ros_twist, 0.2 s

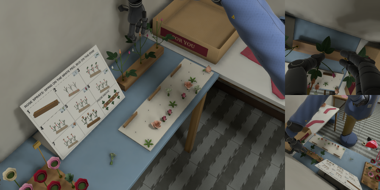R 347 -1164 186, -4 -4 -100, -70 -71 6, 44, tips 0 -34 177, 15 33 178, -15 33 178. Base. Camera 730 -60 1183, -22 -58 -78, -94 35 0

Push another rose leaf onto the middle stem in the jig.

twist: {linear: {x: 0.000, y: -0.006, z: -0.015}, angular: {x: 0.00, y: 0.00, z: 0.00}}
gripper: {position: 0.045}
thumb: {thumb_x: 0.000, thumb_y: 0.000, thumb_z: 0.000}
index: {index_x: 0.000, index_y: 0.000, index_z: 0.000}
middle: {middle_x: 0.000, middle_y: 0.000, middle_z: 0.000}
cmd_vel: {linear: {x: 0.000, y: 0.000}, angular: {z: 0.00}}
